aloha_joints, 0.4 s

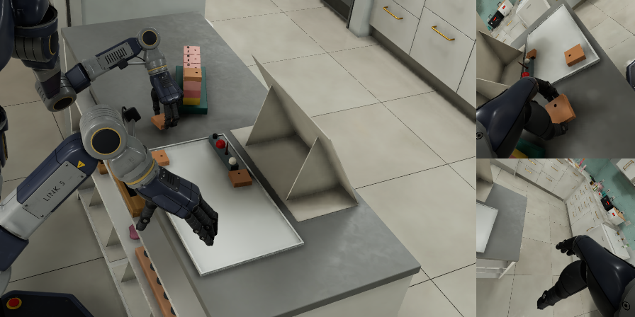R joints 71 90 -47 96 79 -98 20, 468 -363 361, 0 0 -100, 100 0 0, 96, tips 15 -12 123, 21 106 124, 4 106 125, -13 107 122, -28 104 102. L joints 85 35 -50 88 65 -101 -72, 382 403 38, 0 0 -100, -61 79 0, 47, tips 15 -17 124, 24 -78 125, 6 -78 125, -10 -40 59, -21 -39 53. Torso joints 612. Base. Camera 505 -1142 1151, 6 78 -63, 100 0 9
[1.483, 0.603, -0.878, 1.537, 1.135, -1.764, -1.263, 0.49, 0.015, -0.017, 0.124, 0.024, -0.078, 0.125, 0.006, -0.078, 0.125, -0.010, -0.040, 0.059, -0.021, -0.039, 0.053, 1.240, 1.569, -0.827, 1.681, 1.386, -1.714, 0.352, 1.00, 0.015, -0.012, 0.123, 0.021, 0.106, 0.124, 0.004, 0.106, 0.125, -0.013, 0.107, 0.122, -0.028, 0.104, 0.102, 0.612, 0.000, 0.000, 0.000]

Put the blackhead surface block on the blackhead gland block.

[1.443, 0.717, -0.751, 1.606, 1.160, -1.782, -0.955, 0.33, 0.015, -0.029, 0.122, 0.023, -0.072, 0.124, 0.006, -0.071, 0.123, -0.010, -0.041, 0.057, -0.021, -0.041, 0.051, 1.240, 1.569, -0.827, 1.681, 1.386, -1.714, 0.352, 1.00, 0.015, -0.012, 0.123, 0.021, 0.106, 0.124, 0.004, 0.106, 0.125, -0.013, 0.107, 0.122, -0.028, 0.104, 0.102, 0.612, 0.000, 0.000, 0.000]
